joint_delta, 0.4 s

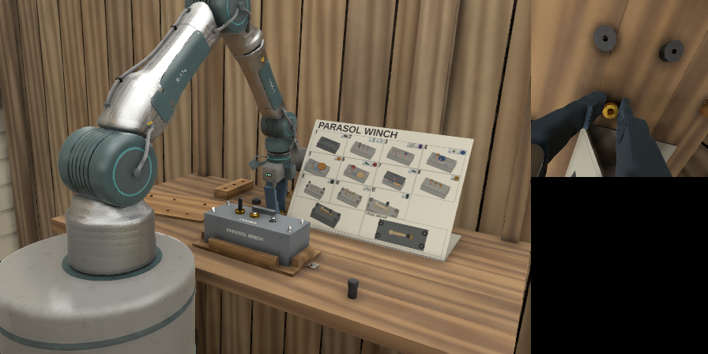R joints -11 41 102 2 31 83, 602 113 15, 10 3 -99, 95 29 11, 23. Torso joints 169. Base. Camera -350 -740 465, 70 67 -27, 70 -72 4

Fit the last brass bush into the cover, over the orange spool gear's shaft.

R499495503499498502495 B500500500
